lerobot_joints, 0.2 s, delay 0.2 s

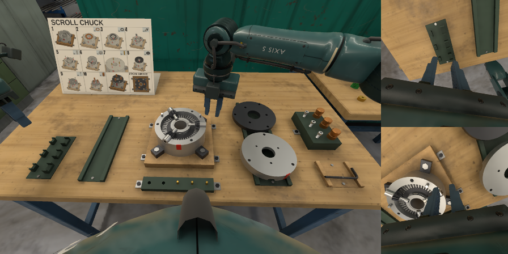R joints 94 19 -93 84 -86 89 -100, 497 -53 987, 0 -1 -100, -28 -96 1, 20. L joints 81 79 -69 101 -90 101 -8, 409 444 1027, 1 0 -100, -49 -87 -1, 29. Torso joints 403. Base. Head 2 47. Camera 109 3 1331, 68 2 -73, 3 -100 0
{"right_j1.pos": 94.4, "right_j2.pos": 19.4, "right_j3.pos": -93.1, "right_j4.pos": 83.6, "right_j5.pos": -85.6, "right_j6.pos": 89.1, "right_j7.pos": -99.7, "right_grip.pos": 19, "left_j1.pos": 81.0, "left_j2.pos": 79.5, "left_j3.pos": -69.4, "left_j4.pos": 100.9, "left_j5.pos": -89.7, "left_j6.pos": 101.2, "left_j7.pos": -8.3, "left_grip.pos": 26, "t1.pos": 403.5, "forward.pos": 0.0, "left.pos": 0.0, "turn_left.pos": 0.0, "pan.pos": 1.6, "tilt.pos": 47.0}

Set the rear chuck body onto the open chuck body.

{"right_j1.pos": 93.9, "right_j2.pos": 41.0, "right_j3.pos": -93.5, "right_j4.pos": 104.7, "right_j5.pos": -87.2, "right_j6.pos": 88.8, "right_j7.pos": -100.2, "right_grip.pos": 19, "left_j1.pos": 81.0, "left_j2.pos": 79.5, "left_j3.pos": -69.4, "left_j4.pos": 100.9, "left_j5.pos": -89.8, "left_j6.pos": 101.2, "left_j7.pos": -8.3, "left_grip.pos": 26, "t1.pos": 403.4, "forward.pos": 0.0, "left.pos": 0.0, "turn_left.pos": 0.0, "pan.pos": 1.7, "tilt.pos": 47.0}
